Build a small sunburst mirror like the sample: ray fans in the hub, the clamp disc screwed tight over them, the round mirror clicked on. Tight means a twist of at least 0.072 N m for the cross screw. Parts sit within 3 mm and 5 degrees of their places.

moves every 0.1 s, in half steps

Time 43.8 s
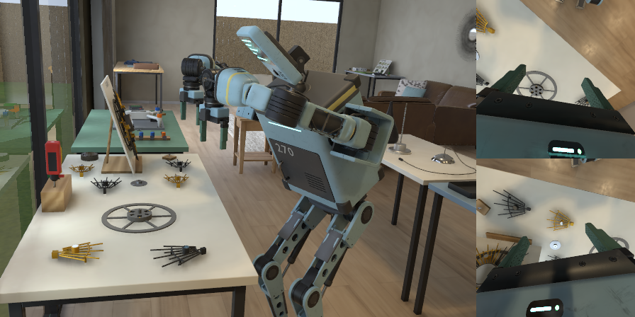C516 R456590693500600500559500419110e481546765 L484592614501600500559500420110e535549558

L500500500500500500460
L507500484500504500460
L519500460500510500460
L534500433500516500460
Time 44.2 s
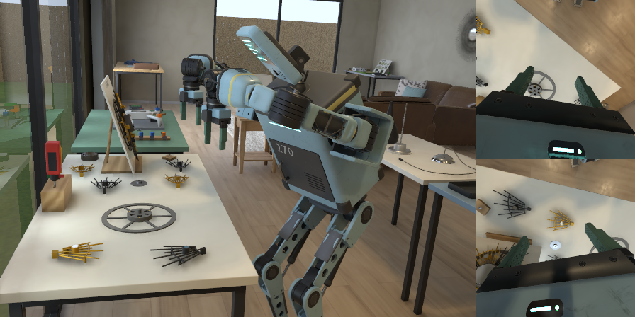C516 R455590693500600500559500419110e481547765 L486592608501600500555500417074e537550554

L546500414500524500463
L558500406500532500500
L568500407500536500500e578514422
L580500416499540499500e584514428
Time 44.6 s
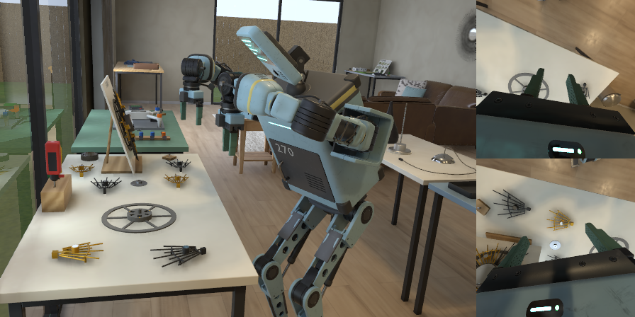C516 R455590693500600500559500419110e481547765 L497592590500600500537500407044e552553538

L591500426500542497500e587516436
L598500439500540497500e592516442
L605500451500538500500e601500453
L610498464500538500500e607492461
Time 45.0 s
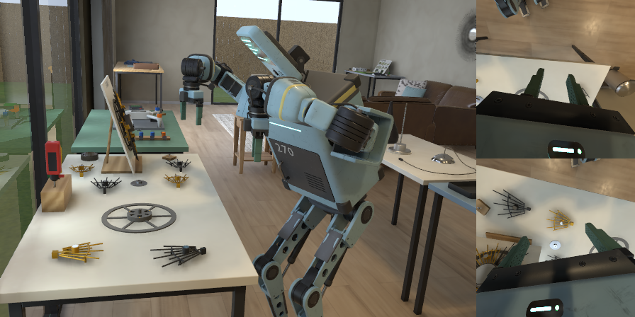C516 R455590693500600500559500419110e481547765 L522592576500600500504500400044e573555525

L613498475500534497500e601498470
L600498485500528497500
L582498493500520500500
L554500496500512500500
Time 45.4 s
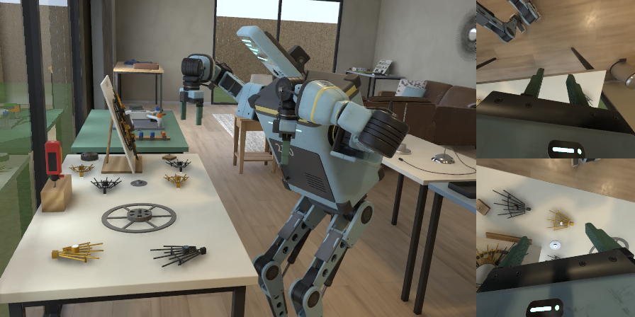C516 R456590693500600500559500419110e481547765 L542592573499600499485499401044e592556519

hold
L503500500
hold
hold
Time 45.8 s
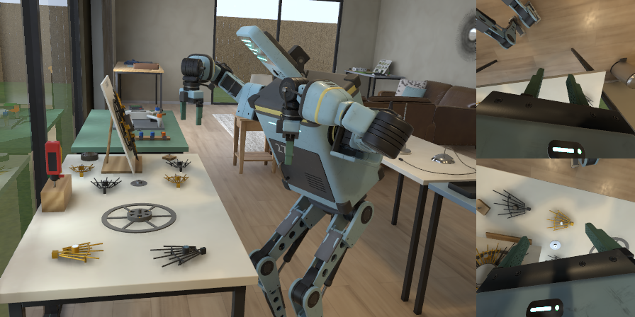C516 R455590693500600500559500419110e481547765 L543592572500600499484499401044e595557519

B501499497
B505497490
B510493480
B514489470
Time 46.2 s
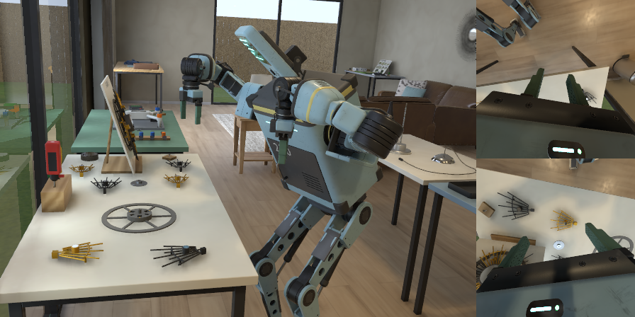C516 R454590698500600500556500417110e481546768 L536592574500600500480499402044e588557519

B519486461
B523483452
B526480444
B529477437
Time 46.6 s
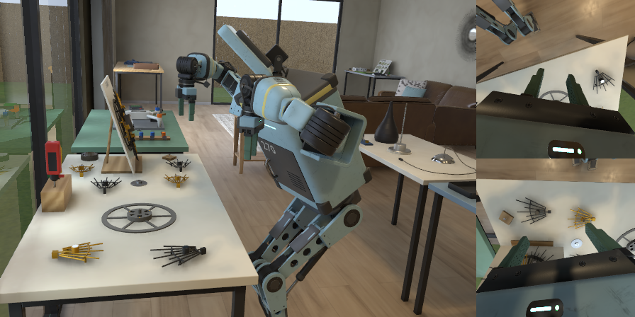C516 R448590717500600500542500409110e485547781 L510592582500600500465500406044e556557519

B532475432
B534473427
B535472423
B536471421
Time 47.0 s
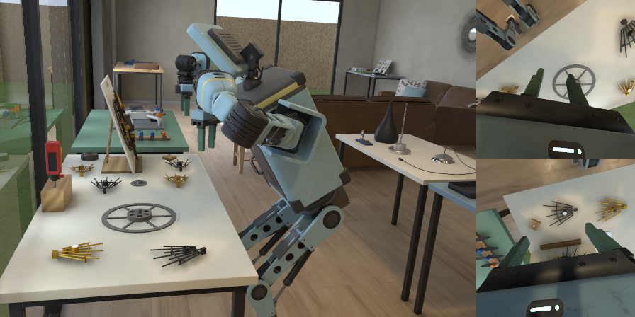C516 R444590747500600500521500402110e495547800 L475592601500600500445500417044e507557529

B536470420
B536470421
B536471422
B535472425
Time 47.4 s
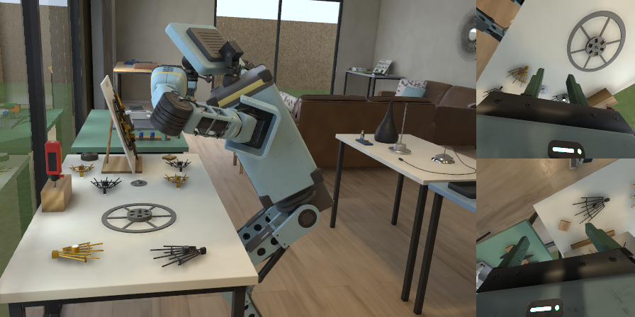C516 R448590779500600500497500400110e510547818 L443592630500600500426500432044e457557553

B532474429
B530476435
L503498500500500500500 B527479441
B524482448
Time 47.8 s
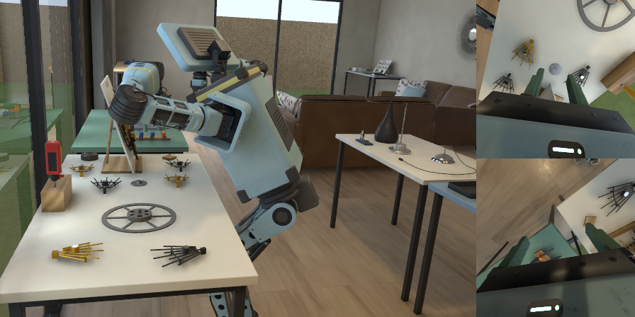C516 R457591803500600500478500403110e526547830 L423592658500600499415500448044e420557581

B520485457
B516488466
B512491475
B508495484
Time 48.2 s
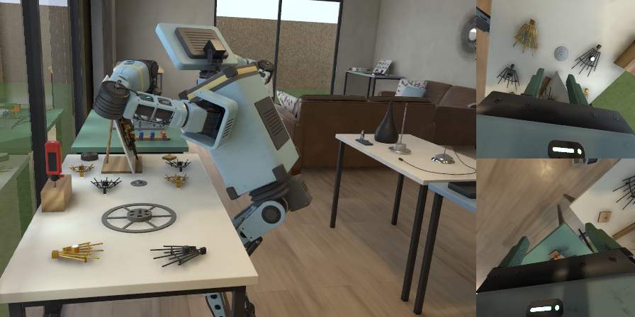C516 R463591814500600500468500405110e536547835 L415592673500600499410500456044e403557599

hold
hold
hold
hold
